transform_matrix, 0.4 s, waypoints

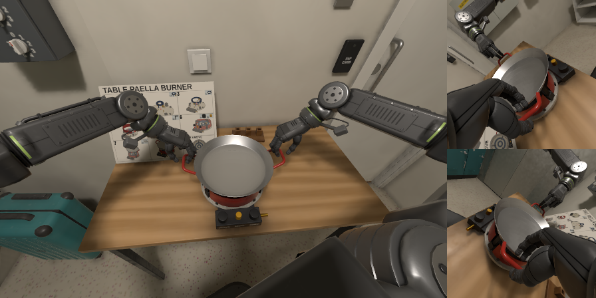R 382 -371 156, -2 1 -100, 34 94 0, 22, tips 13 22 104, 20 57 105, 5 56 105, -8 33 56, -18 33 50. L 492 -74 157, -2 2 -100, 34 94 1, 22, tips 12 -22 104, 20 -56 105, 5 -56 105, -8 -34 55, -18 -33 50. Base. Head -26 46. Camera 126 -37 557, 63 -30 -72, -44 -90 0
right matrix: -0.938 0.345 -0.022 0.382 0.345 0.939 0.013 -0.371 0.025 0.004 -1.000 0.156; gripper: 0.022; thumb: 0.013 0.022 0.104; index: 0.020 0.057 0.105; middle: 0.005 0.056 0.105; ring: -0.008 0.033 0.056; little: -0.018 0.033 0.050
left matrix: -0.939 0.344 -0.022 0.492 0.344 0.939 0.020 -0.074 0.027 0.011 -1.000 0.157; gripper: 0.022; thumb: 0.012 -0.022 0.104; index: 0.020 -0.056 0.105; middle: 0.005 -0.056 0.105; ring: -0.008 -0.034 0.055; little: -0.018 -0.033 0.050
base: 0.000 0.000 0.000
head: -0.450 0.798

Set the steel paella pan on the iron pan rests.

right matrix: -0.938 0.345 -0.023 0.339 0.345 0.939 0.013 -0.396 0.026 0.004 -1.000 0.201; ring: -0.009 0.034 0.056
left matrix: -0.938 0.345 -0.023 0.475 0.344 0.939 0.020 -0.028 0.029 0.010 -1.000 0.203; gripper: 0.021; thumb: 0.012 -0.023 0.104; middle: 0.005 -0.057 0.105; little: -0.017 -0.033 0.050
head: -0.449 0.798
